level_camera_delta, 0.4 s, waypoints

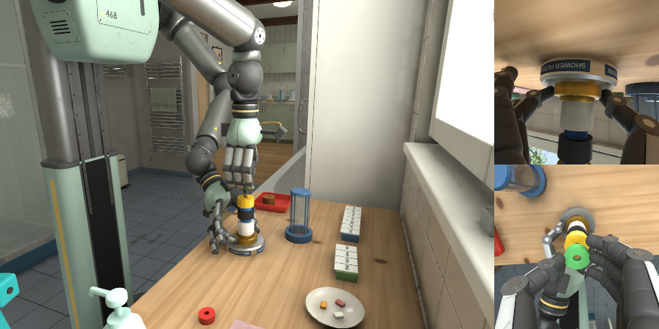R -4 213 664, 0 100 0, -37 0 -93, 29, tips 0 -24 145, 23 20 146, 0 23 147, -23 20 146. L -11 350 668, 53 62 -58, 74 0 67, 52, tips 0 37 144, 23 -78 145, 0 -33 146, -23 -78 145. Base. Camera 385, 0 25 97, 100 0 0

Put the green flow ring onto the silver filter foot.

R500510500500500500484t500508498i500498500m500493498r500497499 L499503500500500500485t500468490i500500500m500545481r500500500 B500500500
